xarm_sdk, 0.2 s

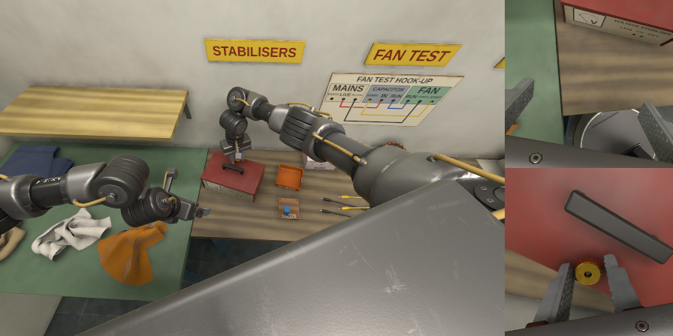R 599 -148 110, 0 0 -100, -3 100 0, 33. L 420 65 202, 32 -28 -91, -65 -76 0, 110. Base. Head -22 56. Camera 116 -25 792, 51 -20 -83, -37 -93 0
right.set_servo_cartesian([599.4, -148.2, 109.8, 179.9, -0.3, -178.0])
right.set_gripper_position(254)
left.set_servo_cartesian([419.7, 65.2, 202.2, -179.9, -25.0, -40.7])
left.set_gripper_position(850)
base.move(0.0, 0.0, 0.0)
head.move(-21.5, 56.5)

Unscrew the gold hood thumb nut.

right.set_servo_cartesian([599.7, -148.2, 109.8, 179.9, -0.3, -205.6])
left.set_servo_cartesian([419.6, 64.8, 202.5, -179.9, -25.0, -40.7])
base.move(-0.1, 0.0, 0.0)
